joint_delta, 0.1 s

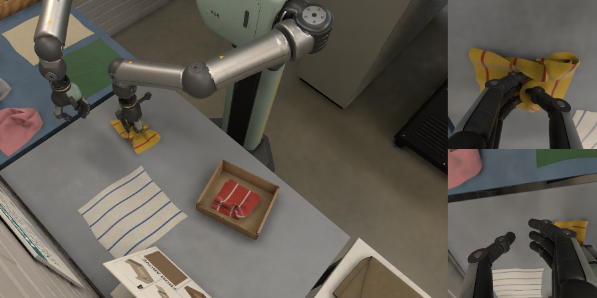R joints 101 40 -121 84 -66 11 -38, 586 -305 124, 0 1 -100, -99 14 0, 23, tips 0 -21 145, 23 19 147, 0 19 146, -23 19 147. L joints 80 -20 -111 61 -70 -1 72, 454 -168 30, 0 0 -100, 16 99 0, 2, tips 0 13 145, 23 2 145, 0 -6 147, -23 1 145. Torso joints 790. Base. Camera 903 499 1202, -44 -26 -86, -62 78 8

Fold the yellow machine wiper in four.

R500500500500500500499499t500500500i500500500m500500500r500500500 L514505514515486504506498t500485493i500505497m500511495r500505498 B500500500
